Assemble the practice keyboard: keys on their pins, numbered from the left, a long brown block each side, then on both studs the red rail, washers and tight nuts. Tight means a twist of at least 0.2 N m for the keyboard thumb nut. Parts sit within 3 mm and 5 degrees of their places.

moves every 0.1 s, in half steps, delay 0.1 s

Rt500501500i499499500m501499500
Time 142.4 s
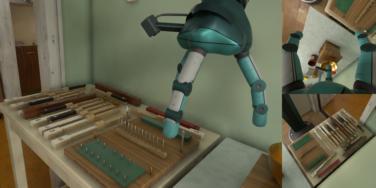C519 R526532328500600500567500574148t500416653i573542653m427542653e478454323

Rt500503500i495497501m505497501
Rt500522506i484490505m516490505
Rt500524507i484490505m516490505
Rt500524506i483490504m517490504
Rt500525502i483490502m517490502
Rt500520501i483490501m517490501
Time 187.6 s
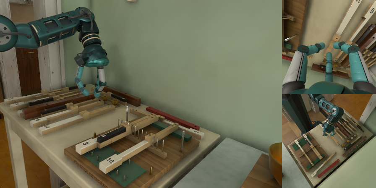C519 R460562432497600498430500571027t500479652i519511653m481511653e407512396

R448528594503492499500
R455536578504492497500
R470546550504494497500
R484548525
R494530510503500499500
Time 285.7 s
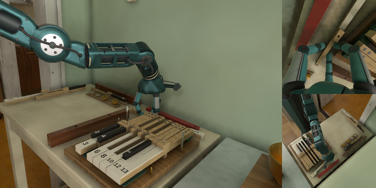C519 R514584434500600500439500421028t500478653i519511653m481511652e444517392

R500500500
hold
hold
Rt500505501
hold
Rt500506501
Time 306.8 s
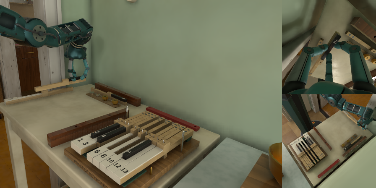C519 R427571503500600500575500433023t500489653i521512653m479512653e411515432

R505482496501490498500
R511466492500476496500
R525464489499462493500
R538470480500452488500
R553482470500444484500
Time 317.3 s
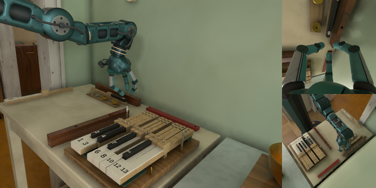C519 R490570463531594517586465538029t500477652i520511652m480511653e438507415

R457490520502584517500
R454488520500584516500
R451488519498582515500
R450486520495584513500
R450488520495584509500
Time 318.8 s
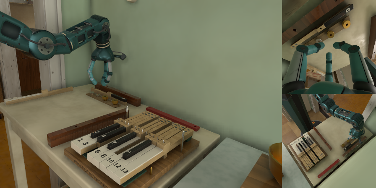C519 R461570477494598479473478406029t500477652i520511652m480511653e421524421

hold
R500500500
hold
Rt500491500
Rt500489501
Rt500489501
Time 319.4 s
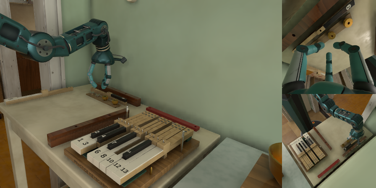C519 R461571478494598480469479407032t500473652i520511652m480511653e421525421

Rt500488501
Rt500489500
Rt500489500
Rt500490499
hold
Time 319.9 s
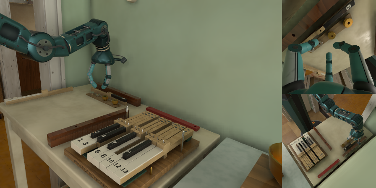C519 R461571478494598480469479407043t500455653i520511652m480511653e421525421

hold
hold
hold
R502516501
R503530499
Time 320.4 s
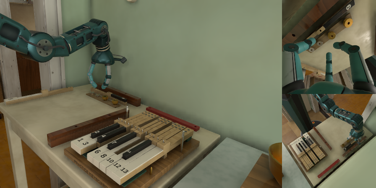C519 R461572478494598480469479407047t500450652i520511652m480511653e421525421

R502534497
R504528497502498501500
R508516493
R518504485500500500500
R529498473
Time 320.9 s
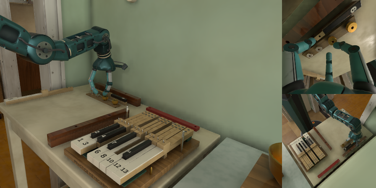C519 R463578476493598480470479407047t500450652i520511652m480511653e422526419

R541498463
R547500457
R548500455
R547500457
R547500457
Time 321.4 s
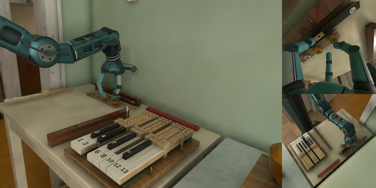C519 R475578465493598480470479407047t500450652i520511652m480511653e428527413

R547500457
R548500455
R549498456
R549498456
R547500457
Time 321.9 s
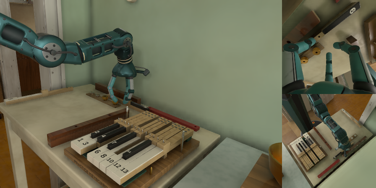C519 R489578453493598480470479407047t500450652i520511652m480511653e436524407

R547500457
R547500457
R547500457
R546498459
R542498461
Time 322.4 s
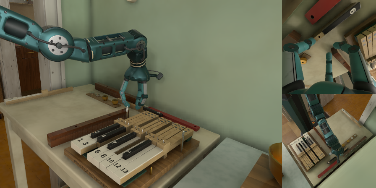C519 R501578441493598480470479407047t500450652i520511652m480511653e444517402

R533500470
R521500479
R509500491
hold
hold
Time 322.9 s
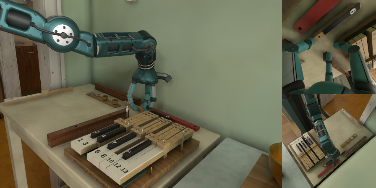C519 R506578437493598480470479407047t500450652i520511652m480511653e447512400

hold
hold
R501472503499500497500t500506500
R500448512501500494500t500511500
R497446535509514489500t500512500
R491460557515530485500t500512500
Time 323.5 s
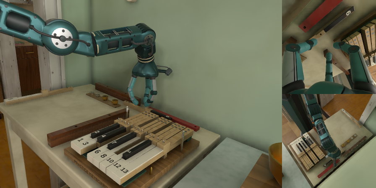C519 R507570440497599483465483408041t500459652i520511652m480511653e445516400

R485486560520544488500t500512500
R482510549521550496500t500512500
R484530532517542498500t500506500m501500500
R492538518513528498500t500503499i495497498m506497498
R496526507505514498500t500502500i501500500m499500500
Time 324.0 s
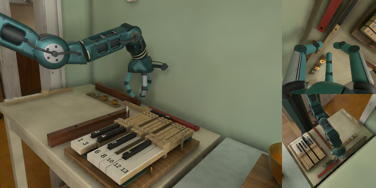C519 R503573452500600499433500426031t500472652i519511652m481511652e438526402

R499508502t500503499i498499499m502499499
Rt500507498i494496497m506497497
Rt500501500i502501500m498501500
Rt500501500i499500500m500500499
Rt500499501i505503502m495503502
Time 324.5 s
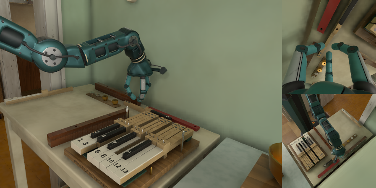C519 R503574452500600500432500427025t500476652i517510651m483510651e437527402

Rt500500501
hold
R500502500
R499518502
R501534503500502500500
R501540503
R500538500
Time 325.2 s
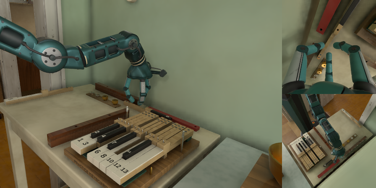C519 R503578452500600500431500427029t500476652i520511652m480511652e437527402

R502530501
R503518502
R503506504
hold
hold
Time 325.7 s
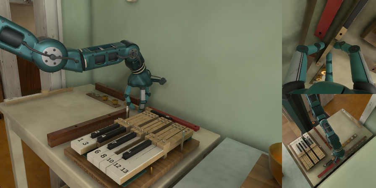C519 R503585453500600500431500428029t500476652i520511652m480511652e437527402

hold
Rt500506501
hold
Rt500506501
Rt500508499
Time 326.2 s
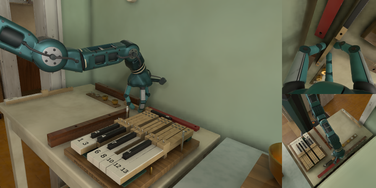C519 R503585453500600500431500428025t500482654i520511652m480511652e437527402

Rt500509498
Rt500509498
Rt500510497
hold
Rt500511497i499500500
Rt500512496m501500500
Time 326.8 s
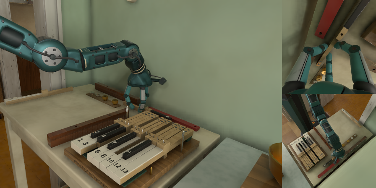C519 R503585453500600500431500428023t500487654i521512652m480512653e437527402

Rt500513494m502500499
Rt500517491i498499499m502499499
hold
hold
R500490500
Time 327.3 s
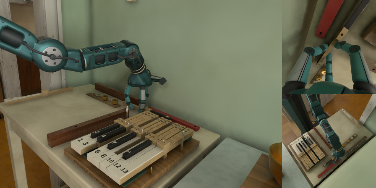C519 R504584453500600500431500428023t500489654i521512653m479512653e437527402

R500478500
R500466500
R500460500
R500460500
R500466500
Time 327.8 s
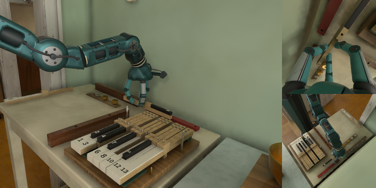C519 R503576453500600500431500428023t500489654i521512653m479512653e437526403

R500480500
hold
hold
hold
R503474490503490504500
R506452476504476505500
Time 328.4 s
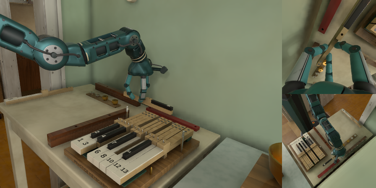C519 R504574453500600500431500428023t500489654i521512653m479512653e438526403

R515446451502460505500
R522450428500448504500
R529456411500440504500
R530468400500436504500
R533476395499434502500
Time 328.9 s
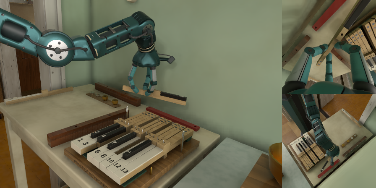C519 R508561438496600500464499407023t500489654i521512653m479512653e446520394

R532484397497434498500
R529488402494434494500
R528492408493434492500
R529496422492436486500
R529498436489438483500
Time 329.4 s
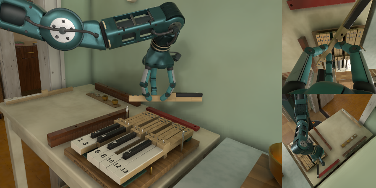C519 R518557409503600494531494405023t500489654i521512653m479512653e458504379

R525500450486438481500
R527500460484438480500
R527500472484438480500
R526502478486438481500
R525502484486436483500
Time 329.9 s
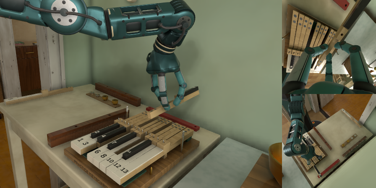C519 R526557397526596490575473440023t500489654i521512652m479512653e460498378

R525502489488436484500
R523502492490436485500
R520502493490436485500
R515498494491436488500
R507498495490436492500
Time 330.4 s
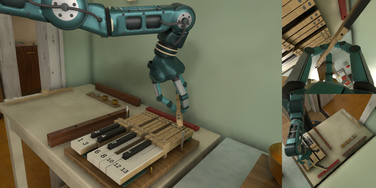C519 R533558394542591502591458495023t500489654i521512652m479512653e459499378

R505496496490434497500
R500496496489434499500
R494492494491434500500
R490494494490434501500
R489492496489436503500
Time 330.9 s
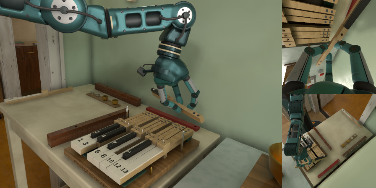C519 R533557393538590519577457547023t500489654i521512652m479512653e460499377

R486490497486434504500
R484490496486434504500
R481494497484436505500
R481496497484436505500
R480496496484436505500
